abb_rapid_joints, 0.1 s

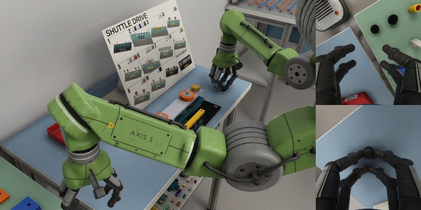R joints 21 -16 47 72 48 -130 -34, 433 -334 895, 0 0 -100, 50 87 0, 16, tips 18 -14 146, 18 17 146, -18 5 146, -18 -6 146. L joints 29 -23 68 64 55 -141 -93, 414 378 964, 0 -1 -100, 48 88 -1, 52, tips 19 34 147, 18 -34 147, -18 -34 147, -18 34 147. Torso joints 811. Base. Camera 75 637 1530, 45 -67 -59, -82 -57 2
T_ROB_R: MoveAbsJ [21.4,-15.8,47.0,72.4,47.5,-130.3,-34.2], vmax, fine, tool0;
T_ROB_R: g_MoveTo 15.5;
T_ROB_R: Set_thumb [18.1,-14.2,146.0];
T_ROB_R: Set_index [18.4,17.3,146.0];
T_ROB_R: Set_middle [-18.4,5.1,145.7];
T_ROB_R: Set_ring [-18.4,-5.8,145.8];
T_ROB_L: MoveAbsJ [28.8,-23.1,68.4,64.0,55.1,-140.9,-92.5], vmax, fine, tool0;
T_ROB_L: g_MoveTo 52.0;
T_ROB_L: Set_thumb [19.0,34.0,146.5];
T_ROB_L: Set_index [18.4,-34.0,146.6];
T_ROB_L: Set_middle [-18.4,-33.7,146.7];
T_ROB_L: Set_ring [-18.4,33.8,146.6];
Set_torso [810.6];
Set_base [0.0,0.0,0.0];

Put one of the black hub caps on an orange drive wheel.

T_ROB_R: MoveAbsJ [21.2,-16.3,48.5,72.4,48.6,-131.9,-33.0], vmax, fine, tool0;
T_ROB_R: g_MoveTo 1.0;
T_ROB_R: Set_thumb [18.1,-2.7,141.3];
T_ROB_R: Set_index [18.4,1.0,139.7];
T_ROB_R: Set_middle [-18.4,-10.8,137.6];
T_ROB_R: Set_ring [-18.4,9.2,138.7];
T_ROB_L: MoveAbsJ [28.8,-23.1,68.3,64.1,55.0,-140.8,-92.6], vmax, fine, tool0;
T_ROB_L: g_MoveTo 52.9;
T_ROB_L: Set_thumb [19.0,34.2,146.6];
T_ROB_L: Set_index [18.4,-34.3,146.6];
T_ROB_L: Set_middle [-18.4,-34.0,146.7];
T_ROB_L: Set_ring [-18.4,33.6,146.7];
